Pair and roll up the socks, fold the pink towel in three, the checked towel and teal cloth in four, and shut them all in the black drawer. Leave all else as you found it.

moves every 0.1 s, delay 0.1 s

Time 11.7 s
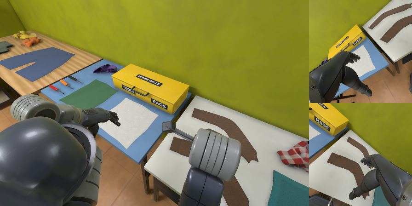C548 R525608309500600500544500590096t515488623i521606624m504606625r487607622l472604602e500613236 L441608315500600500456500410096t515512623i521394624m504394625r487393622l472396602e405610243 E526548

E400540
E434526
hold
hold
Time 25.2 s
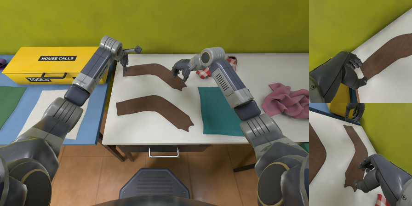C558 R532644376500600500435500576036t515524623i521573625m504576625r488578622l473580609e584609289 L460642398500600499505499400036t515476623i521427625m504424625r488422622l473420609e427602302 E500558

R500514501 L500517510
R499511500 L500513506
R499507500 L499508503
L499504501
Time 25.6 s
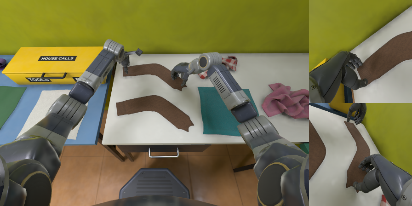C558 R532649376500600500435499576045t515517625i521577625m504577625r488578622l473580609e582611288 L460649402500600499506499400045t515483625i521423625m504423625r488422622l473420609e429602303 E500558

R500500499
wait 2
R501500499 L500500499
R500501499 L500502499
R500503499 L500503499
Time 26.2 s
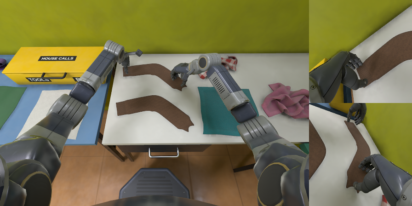C558 R532650376500600500435499576046t515517625i521577625m504577625r488578622l473580609e582611288 L460649402500600500506500400045t515483625i521423625m504423625r488422622l473420609e430602303 E500558

R500504499 L500504498
R500504499 L500504498
R500504499 L500504499
R500503499
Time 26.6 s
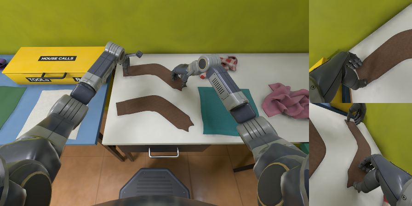C558 R532651376500600500436499576046t515517625i521577625m504577625r488578622l473580609e582611287 L460651402500600500506500400045t515483625i521423625m504423625r488422622l473420609e430602303 E500558

L500501499
R499500498
hold
R500499499
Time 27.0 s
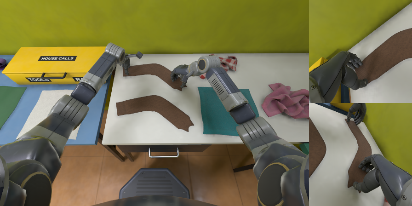C558 R532652376500600500435499576046t515517625i521577625m504577625r488578622l473580609e582612287 L460652402500600500506500400045t515483625i521423625m504423625r488422622l473420609e430602303 E500558

hold
hold
R500501499 L500500499
R500502499 L500501499
hold
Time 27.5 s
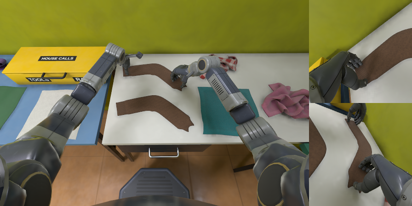C558 R532653376500600500435499576046t515517625i521577625m504577625r488578622l473580609e582612287 L460653402500600500506500400045t515483625i521423625m504423625r488422622l473420609e431602303 E500558

hold
hold
R500500499 L499501498
R500501499
Re502497503 L500500499
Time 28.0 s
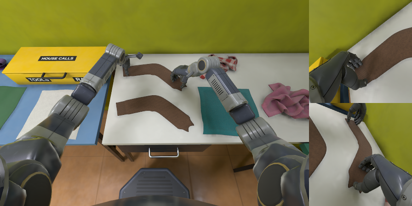C558 R532653376500600500435499576046t515517625i521577625m504577625r488578622l473580609e582612287 L460653402500600500506500400045t515483625i521423625m504423625r488422622l473420609e431603303 E500558

hold
hold
hold
R499500499 L500500499
R499501499 L500501499
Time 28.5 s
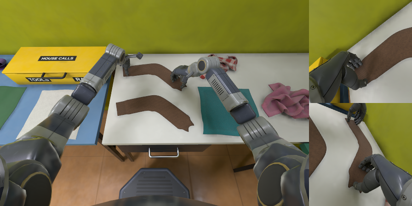C558 R532653376500600500436499576046t515517625i521577625m504577625r488578622l473580609e582611287 L460653402500600500506500400045t515483625i521423625m504423625r488422622l473420609e431603303 E500558

hold
L500500498
hold
hold
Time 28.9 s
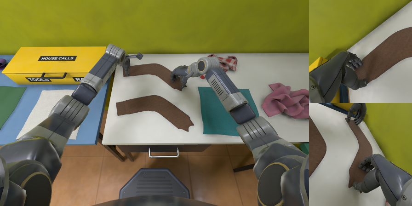C558 R532654376500600500435499576046t515517625i521577625m504577625r488578622l473580609e582611287 L460654402500600500506500400045t515483625i521423625m504423625r488422622l473420609e431603303 E500558

R500501499 L499500499
L499501499
R500501498 L500501499
hold
R500501499m500500501
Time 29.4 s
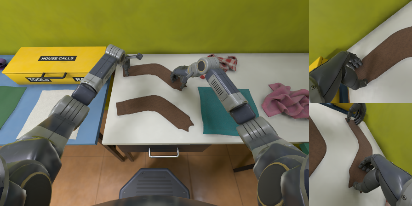C558 R532654377500600501436499576046t515517625i521577625m504577625r488578622l473580609e582612287 L460654403500600500506500400045t515483625i521423625m504423625r488422622l473420609e431603303 E500558

Rt501499500 Lm500500501
Rt501505500i500496501m500497501r500496500l500496500 Lt500495500i500504501m500503501r500504500l500504500
Rt500505500i500496500m500495500r500495500 Lt500494500i500504500m500504500r500505500
R500501499499500499500t500505500i500495500m500495500r500495500l500496500 Li500505500m500505500r500505500l500504500
Rt500505500i500494500m500494500r500495500l500496500 Lt500495500i500506500m500505500r500505500l500504500
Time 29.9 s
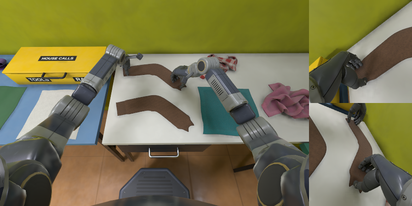C558 R532654377500600500435500576038t515521625i521574625m504573625r488573622l473576609e582611288 L460654403500600500506500400037t515478625i521427625m504427625r488427622l473424609e431603303 E500558

Rm500495500r500495500l500495500 Lt500496500m500505500r500505500l500505500
Rt500505500i500495500m500495500r500495500l500495500 Lt500495500i500505500m500505500r500505500l500505500
Rt500505500i500494500m500495500r500495500l500495500 Lt500495500i500506500m500505500r500505500l500505500
Rt500505500i500494500m500495500r500495500l500495500 Lt500495500i500506500m500505500r500505500l500505500
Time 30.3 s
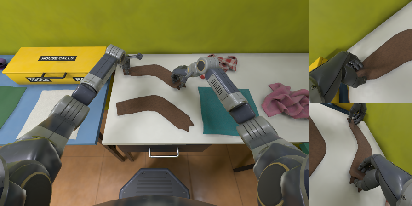C558 R532654377500600500435500576028t515525625i521568626m504568625r488568622l472570609e582611288 L460654403500600500506500400027t515474625i521432626m504432625r488432622l472430609e431603303 E500558

Rt500505500i500494500m500495500r500495500l500495500 Lt500495500i500506500m500505500r500505500l500505500
Rt500505500i500494500m500495500r500494500l500495500 Lt500495500i500506500m500505500r500505500l500505500
Rt500505500i500494500m500495500r500495500l500495500 Lt500495500i500506500m500505500r500505500l500505500
Rt500505500i500494500m500495500r500494500l500495500 Lt500494500i500506500m500505500r500505500l500505500
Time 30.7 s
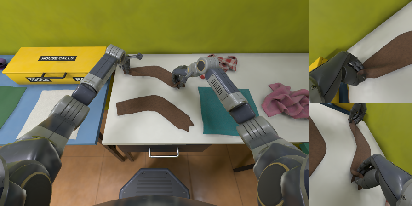C558 R532654377500600500435500576013t515532625i521560626m504561625r488560622l472563609e582611288 L460654403500600500506500400012t515468625i521440626m504439625r488439622l472437609e431603303 E500558

Rt500505500i500494500m500495500r500494500l500495500 Lt500494499i500507499m500505500r500505500l500505500
Rt500506500i500494500m500495500r500494500l500494500 Lt500494499i500507499m500505500r500505500l500506500
Rt499506500i500493500m500494500r500494500l500494500 Lt500495500i500506500m500505500r500506500l500506500
Rt499506500i500493499m500494500r500494500l500494500 Li500505500m500505500r500506500l500506500
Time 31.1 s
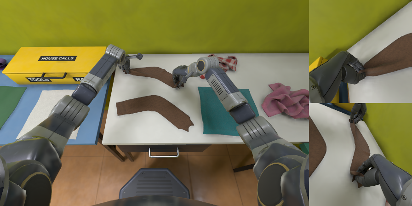C558 R532654377500600500435500576003t516537625i521554626m504556626r488554622l472557609e582611288 L460654403500600500506500400002t516463625i521446626m504445625r488445622l472443609e431603303 E500558

Rt500508499i500493498m500494499r500494500l500494500 Lt500494500i500506499m500505500r500506500l501506500
Rt500507499i500496499m500493499l501495500 Li500506498m500506499r500505500l501505500
Rt500506498i500495499m500498499 Lt499496498m500506499
Rt502522492i498487495m500494497 Lt501479492i499511496m500505497
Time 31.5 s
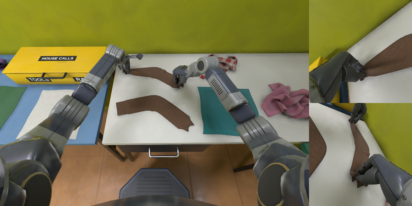C558 R532654377500600500435500576000t515537626i522553626m504552626r487547622l472550610e582611288 L460654403500600500505500400000t516464626i522448626m504448626r487452622l473450610e431603303 E500558

Rt504538481i497478490m501490494 Lt503463483i497519492m501509495
Rt506547472i497472486m501487492 Lt506452473i496526487m501512493
Rm501487493 Lm501512493
hold
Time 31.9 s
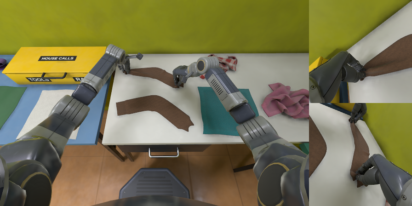C558 R532654377500600500435500576000t515540625i521552626m508552626r488547622l473549609e582611288 L460654403500600500506500400000t516463626i522450626m506449626r488453622l473451609e431603303 E500558

Rt506545473
hold
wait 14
R500496498 L500495499
R499489498 L500488498
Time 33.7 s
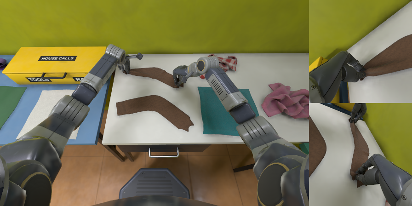C558 R532654377500600500435500576000t516540625i522552626m508552626r488547622l473549609e582611288 L460654402500600500506500400000t516462626i522449626m506449626r488453622l473451609e431603303 E500558

R498480497 L500480496m499513493
R498474494 L500474493501500500500
R498473493 L501473490
R498476492 L501476489
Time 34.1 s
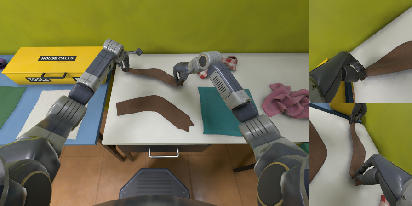C558 R531644375500600500435500576000t516540625i522552626m508552626r488547622l473549609e584609289 L460643400500600500505501400000t516462626i522449626m508449626r488453622l473451609e428603302 E500558

R499480490 L500480488e492498499
R499482488500499500500 L500482485500499500500
R499483484 L500483481
R499484480 L500485478
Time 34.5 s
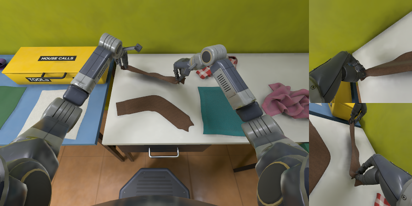C558 R531636370500600500435500576000t516540625i522552626m508552626r488547622l473549609e585609288 L461636395500600501506501400000t516462626i522449626m508449626r488453622l473451609e425603301 E500558

R499486477499499500500e507501493 L499486475499499500500
R499487475e507501492 L499487473
R499489475500499500500e506504490 L500489472500499500500
R499491474500499500500 L500491472500499500500
